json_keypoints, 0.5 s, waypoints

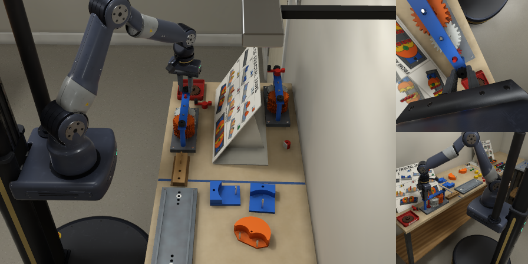R 403 347 927, 0 0 -100, -97 25 0, 24. Base. Camera 527 -1120 2022, -4 75 -67, 100 4 -2
{"arm": {"points": [403.8, 347.5, 1047.4, 424.7, 341.7, 927.4, 382.3, 352.4, 927.4]}, "base": [0.0, 0.0, 0.000]}

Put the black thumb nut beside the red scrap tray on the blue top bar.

{"arm": {"points": [404.9, 348.2, 1045.9, 406.7, 332.1, 925.7, 402.3, 366.3, 926.0]}, "base": [0.2, 0.1, 0.000]}
